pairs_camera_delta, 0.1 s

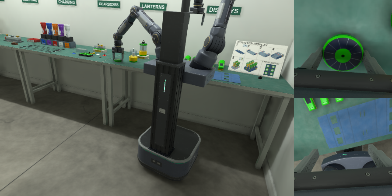R 403 -626 1560, -5 90 43, 85 26 -46, 110. L -288 -383 1857, -5 90 43, 93 20 -31, 85. Base. Camera 1266, 5 -90 -43

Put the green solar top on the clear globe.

R: position x=+0 y=+0 z=+0 rotation rx=+0.1 ry=+0.0 rz=+0.0 | L: position x=+3 y=-33 z=-15 rotation rx=+0.0 ry=+0.0 rz=+0.0 grip=-11 | base forward=+0 left=+0 turn_left=+0.0
